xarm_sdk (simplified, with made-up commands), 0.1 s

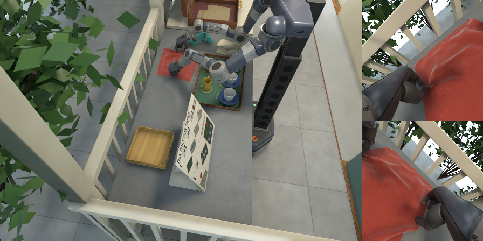R 604 -139 21, 3 1 -100, 98 18 3, 19, tips 15 23 124, 15 71 125, 6 44 74, -10 40 66, -21 39 59. L 609 110 15, 0 0 -100, -100 3 0, 0, tips 15 -40 124, 16 -55 125, 6 -45 63, -10 -43 56, -22 -42 51. Base. Camera 356 1351 1270, 9 -56 -82, -99 -16 0
right.set_servo_cartesian([604.0, -139.2, 21.1, 178.4, 0.0, 100.4])
right.set_gripper_position(167)
right.move_thumb(14.6, 23.4, 124.3)
right.move_index(15.1, 70.6, 125.4)
right.move_middle(6.5, 43.9, 73.9)
right.move_ring(-9.6, 40.2, 65.7)
right.move_little(-21.3, 39.0, 59.4)
left.set_servo_cartesian([608.6, 109.8, 14.6, 179.7, -0.1, -91.6])
left.set_gripper_position(0)
left.move_thumb(15.2, -39.9, 123.9)
left.move_index(16.3, -54.6, 124.6)
left.move_middle(6.4, -45.0, 63.2)
left.move_ring(-10.1, -43.1, 56.1)
left.move_little(-21.8, -42.1, 50.8)
base.move(0.0, 0.0, 0.0)

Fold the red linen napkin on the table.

right.set_servo_cartesian([604.0, -139.2, 18.7, 178.0, 0.0, 100.4])
right.set_gripper_position(204)
right.move_thumb(15.6, 20.2, 124.3)
right.move_index(15.1, 73.4, 125.4)
right.move_middle(6.5, 43.7, 74.1)
right.move_ring(-9.6, 40.4, 65.9)
right.move_little(-21.1, 39.1, 59.8)
left.set_servo_cartesian([608.7, 109.9, 13.6, 179.7, -0.1, -91.6])
left.move_thumb(16.2, -48.2, 120.8)
left.move_index(17.3, -48.8, 122.3)
left.move_middle(6.3, -44.4, 63.3)
left.move_ring(-10.3, -43.4, 56.0)
left.move_little(-21.1, -41.9, 51.0)
